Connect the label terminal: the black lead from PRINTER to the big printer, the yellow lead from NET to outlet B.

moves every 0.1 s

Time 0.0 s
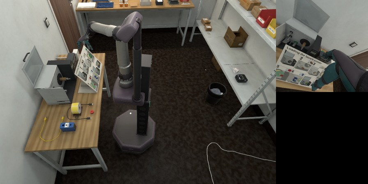C550 R386721560500600500401500513096t515488623i521606624m504606625r487607622l472604602e474648498

R501500500t500501500i500499500m500499500r500499500l500499500
R484500502499498494500t500512501i500488501m500488500r500488500l500491505
R458502505498495484500t500512501i500486501l500492504
R435504508497493476500t500514501i500487500m500488500r500489500
R425506509498492472500t500505501i500498500m500499500r500494500l501494502
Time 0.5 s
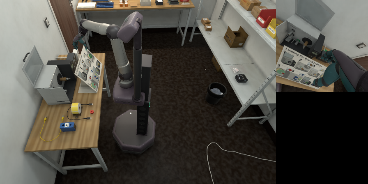C550 R374722561518598498402518507074t515502625i521590625m504593625r488593622l473593608e462650506

R428511509498492472500t500503500i500498500m500498500r500498500l500497501
R436522508499492473500t500507500i500495500m500498500r500496500l500498501
R452537507500493477500t501523499i500486500m500493500
R480554504500496485500t500499500i500499500m500499500
R503556501t500494500m500497500
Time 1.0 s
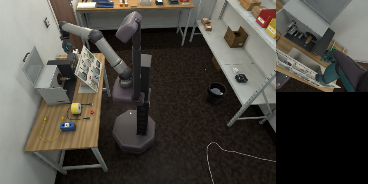C550 R353735564550587500413550498059t515513625i521584626m504590625r488589622l473590609e428667521

R513539500m500499500
hold
hold
R500501500
hold
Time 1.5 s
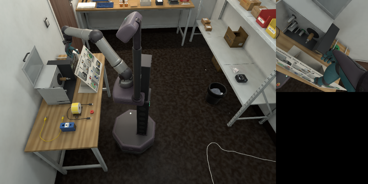C550 R356743564550587501413550498067t515506625i521588625m504588625r488589622l473590609e428667521

R501500500t500501500i500496500m500496500r500497500l500498500
R507508501t500510500i500488500m500488500r500488500l500489500
R513518503m500488500l500489500
R519526504t500509500i500495500m500495500r500495500l500496500
R520529503t500500499i500498500m500499500r500497500l500498500
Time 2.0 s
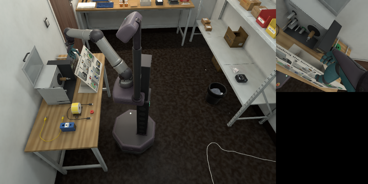C550 R360749565550587500413550498046t515516625i521577625m504577626r488578622l473580609e429667521

R519529501t501512498i500492499m500495499
R517528500t500501500i500499500m500499500
R517527500t501515498i500493499m500495499
R517526500t499497500i500504500m500501500
R513519500t499496500m500501500
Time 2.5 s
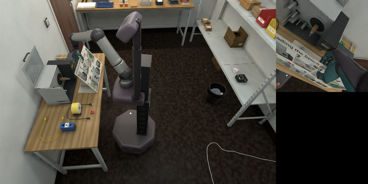C550 R367760565550587500413550498035t516523624i521573625m504574625r488576622l473578609e430666522

hold
R503503499
hold
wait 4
R502499500
hold
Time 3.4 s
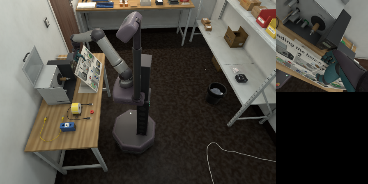C550 R368762565550587500413550498043t515518624i521576625m504575625r488576622l473578609e431666522

hold
hold
Rt500503500i500497500m500497500r500496500l500497500
Rt500505500i500496500m500495500r500495500l500496500
Ri500496500r500494500l500496500
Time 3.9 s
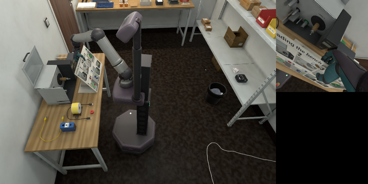C550 R368762565550587500413550498036t515521624i521573625m504572625r488572622l473575609e431666522

Rt500504500i500496500m500495500r500494500l500495500
Rt500503500i500496500m500495500r500494500l500495500
Rt500503500i500496500m500495500r500494500l500495500
Rt500503500i500497500m500495500r500494500l500495500
Rt500504500i500497500m500495500r500494500l500495500
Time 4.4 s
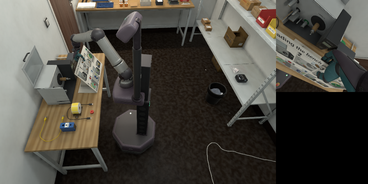C550 R368762565550587500413550498025t515526624i521567625m504564625r488563622l473567609e431666522

Ri500497500m500495500r500494500l500495500
Rt500504500i500496500m500495500r500494500l500495500
Rt500504500m500495500r500494500l500495500
Rt500504500i500496500m500495500r500494500l500495500
Rt500504500i500496500m500495500r500495500l500495500
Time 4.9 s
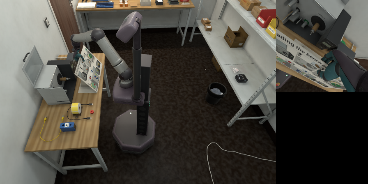C550 R368762565550587500413550498013t515532624i521562625m504556625r487554622l472559609e431666522

Rt500504500m500495500r500499499l500495500
Rt500504500i500496500m500495500l500495500
Rt500504500i500496500l500496500
Rt500504500i500496500m500500499
Rt500505500i500496500
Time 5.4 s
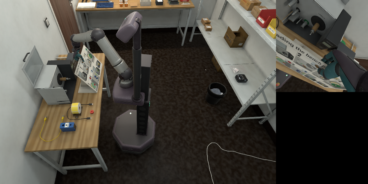C550 R368762565550587500413550498003t515537624i521556625m504553626r487554621l472553609e431666522

Rt499500500i500496500
Rt500499500i500496500
Rt500505498i500499499
Rt502521492i499492496m500495498r500498499l501498499
Rt504533484i499485492m501491496r501496499
Rt505536480i499481490m501489494r501495498l501498499
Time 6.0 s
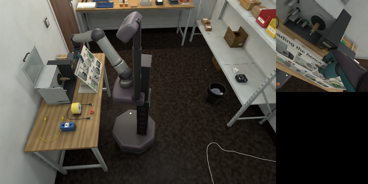C550 R368762565550587501413550498000t515541624i522553624m504553625r488553621l472553609e431666522

Rt505535481i498482491
hold
hold
R508495500501501503500
R515491500501501506500
R521488500501501509500
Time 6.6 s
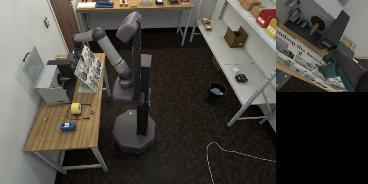C550 R371761565546589501411547499000t516541624i522553625m505553625r488553621l473553609e433664521

R523487499500500510500
R523486500500500510500
R524485500500500511500
R526483500500500511500
R526480500500500511500
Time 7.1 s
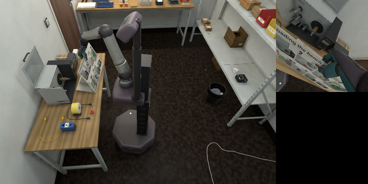C550 R380756565532595500405532498000t516541624i522553625m505553625r488552621l473552609e446657519

R522466500500500508500
R515455500500500506500
R508461499
R504477499
hold
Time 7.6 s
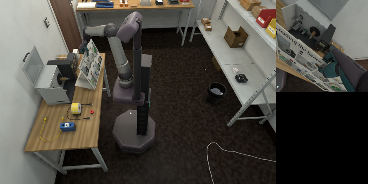C550 R384743565526597500403526498000t516542624i522554625m505553625r488552621l473551608e457652514

hold
hold
hold
B501499498
B504494492
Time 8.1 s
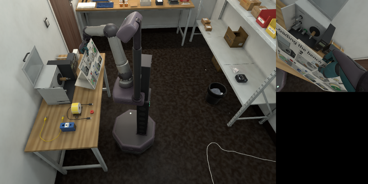C550 R384743566526597500403526499000t516542624i522554625m505553625r488552621l473551608e457652514

B508487483
B512479473
B516473464
B519466455
B522460447
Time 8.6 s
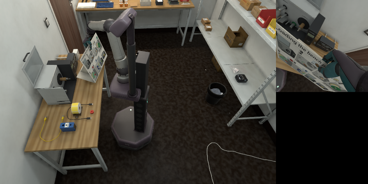C550 R388743593526597497404526510000t516542624i522554625m505553625r488552621l473551608e454652529

B525455440
B528450434
B530445428
B531441423
Rt503533482i497480490m500489494r500496498 B532439419
